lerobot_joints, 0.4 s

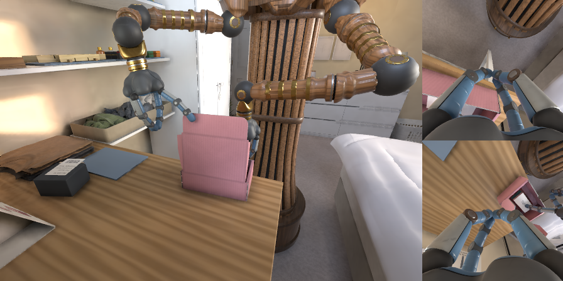R joints 57 93 -102 99 99 -72 -55, 690 -315 1003, -1 17 -98, -7 98 17, 134, tips 0 -13 180, 12 0 180, -1 141 160, -7 2 178. L joints 20 67 -108 111 65 -83 80, 452 -60 809, -7 2 -100, -96 27 7, 131, tips 0 10 179, 13 -1 181, 0 -141 160, -13 0 181. Torso joints 377. Base. Camera 1193 98 1235, -84 -35 -42, -38 92 -1
{"right_j1.pos": 57.3, "right_j2.pos": 93.1, "right_j3.pos": -101.9, "right_j4.pos": 98.6, "right_j5.pos": 99.5, "right_j6.pos": -71.8, "right_j7.pos": -55.5, "right_grip.pos": 69, "right_thumb_x.pos": 0.0, "right_thumb_y.pos": -13.0, "right_thumb_z.pos": 180.2, "right_index_x.pos": 11.7, "right_index_y.pos": 0.3, "right_index_z.pos": 179.6, "right_middle_x.pos": -0.6, "right_middle_y.pos": 140.6, "right_middle_z.pos": 160.3, "right_ring_x.pos": -7.5, "right_ring_y.pos": 1.6, "right_ring_z.pos": 177.8, "left_j1.pos": 20.4, "left_j2.pos": 66.6, "left_j3.pos": -108.1, "left_j4.pos": 110.7, "left_j5.pos": 65.4, "left_j6.pos": -83.2, "left_j7.pos": 80.0, "left_grip.pos": 67, "left_thumb_x.pos": 0.0, "left_thumb_y.pos": 10.2, "left_thumb_z.pos": 178.6, "left_index_x.pos": 12.9, "left_index_y.pos": -0.5, "left_index_z.pos": 180.7, "left_middle_x.pos": -0.1, "left_middle_y.pos": -140.6, "left_middle_z.pos": 160.0, "left_ring_x.pos": -12.9, "left_ring_y.pos": -0.3, "left_ring_z.pos": 180.6, "t1.pos": 377.1, "forward.pos": 0.0, "left.pos": 0.0, "turn_left.pos": 0.0}

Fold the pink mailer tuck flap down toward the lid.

{"right_j1.pos": 62.8, "right_j2.pos": 94.0, "right_j3.pos": -103.3, "right_j4.pos": 107.8, "right_j5.pos": 98.0, "right_j6.pos": -69.7, "right_j7.pos": -52.2, "right_grip.pos": 61, "right_thumb_x.pos": 0.0, "right_thumb_y.pos": -9.8, "right_thumb_z.pos": 178.6, "right_index_x.pos": 10.2, "right_index_y.pos": 0.1, "right_index_z.pos": 179.1, "right_middle_x.pos": 2.2, "right_middle_y.pos": 137.7, "right_middle_z.pos": 162.3, "right_ring_x.pos": -9.5, "right_ring_y.pos": -0.5, "right_ring_z.pos": 179.0, "left_j1.pos": 19.8, "left_j2.pos": 66.2, "left_j3.pos": -107.4, "left_j4.pos": 107.9, "left_j5.pos": 69.8, "left_j6.pos": -83.9, "left_j7.pos": 77.4, "left_grip.pos": 60, "left_thumb_x.pos": 0.0, "left_thumb_y.pos": 9.7, "left_thumb_z.pos": 178.5, "left_index_x.pos": 9.6, "left_index_y.pos": -0.3, "left_index_z.pos": 179.4, "left_middle_x.pos": -0.8, "left_middle_y.pos": -133.3, "left_middle_z.pos": 164.6, "left_ring_x.pos": -10.2, "left_ring_y.pos": 0.1, "left_ring_z.pos": 178.6, "t1.pos": 373.1, "forward.pos": 0.0, "left.pos": -0.1, "turn_left.pos": 0.0}
